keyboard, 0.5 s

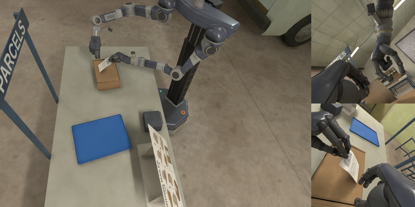R -287 970 1106, 0 100 0, 3 0 -100, 30, tips 15 24 124, 24 69 126, 6 70 125, -10 40 66, -21 39 59. L -190 961 1053, -89 37 -28, 35 93 10, 0, tips 16 -41 123, 24 -52 126, 6 -51 125, -10 -43 56, -22 -42 51. Base. Camera 1117, 12 80 58, 99 -15 0

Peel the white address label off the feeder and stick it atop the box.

R> d18 f18 s64 q1 L> d6 f26 w2
